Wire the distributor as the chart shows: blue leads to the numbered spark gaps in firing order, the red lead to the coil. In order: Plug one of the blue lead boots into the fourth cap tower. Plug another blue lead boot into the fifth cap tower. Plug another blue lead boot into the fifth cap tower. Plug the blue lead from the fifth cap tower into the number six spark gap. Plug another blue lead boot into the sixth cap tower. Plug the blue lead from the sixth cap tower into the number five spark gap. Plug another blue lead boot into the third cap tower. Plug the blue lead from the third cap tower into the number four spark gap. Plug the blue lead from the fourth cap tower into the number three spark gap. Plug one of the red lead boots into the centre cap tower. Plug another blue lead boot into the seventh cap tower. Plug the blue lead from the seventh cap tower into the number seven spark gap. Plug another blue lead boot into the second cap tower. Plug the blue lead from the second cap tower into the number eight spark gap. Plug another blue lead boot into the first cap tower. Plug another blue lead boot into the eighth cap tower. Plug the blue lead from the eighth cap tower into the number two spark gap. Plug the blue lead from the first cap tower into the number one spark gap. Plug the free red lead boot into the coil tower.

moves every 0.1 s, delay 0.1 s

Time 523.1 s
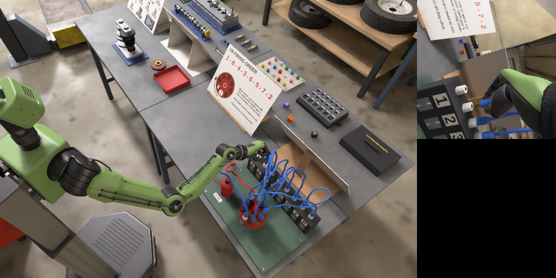C554 R564780425566572479558469575000t505536622i517558625m507545563r490543556e466765368

hold
hold
hold
hold
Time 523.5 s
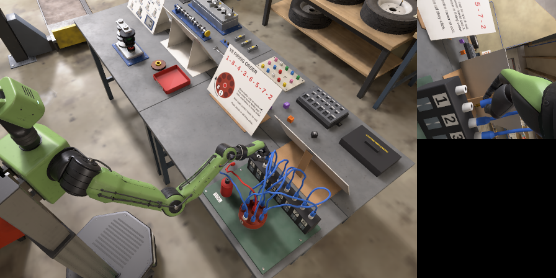C554 R564780425566572479558469575000t505536622i517558625m507545563r490543556e466765368

hold
hold
hold
hold
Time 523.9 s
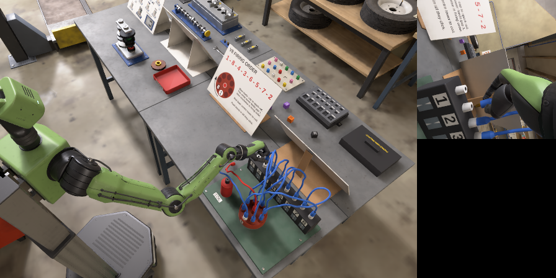C554 R564780425566572479558469575000t504536622i517557625m507545563r490543556e466765367

hold
hold
hold
hold
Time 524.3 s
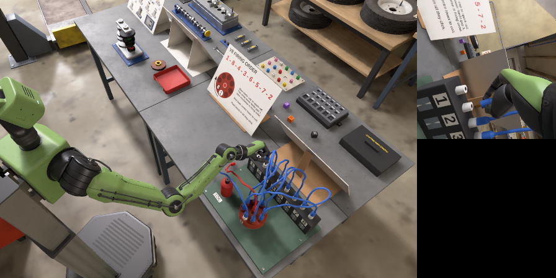C554 R564780425566572479558469575000t504536622i517557625m507545563r490543556e466765367

hold
hold
hold
hold
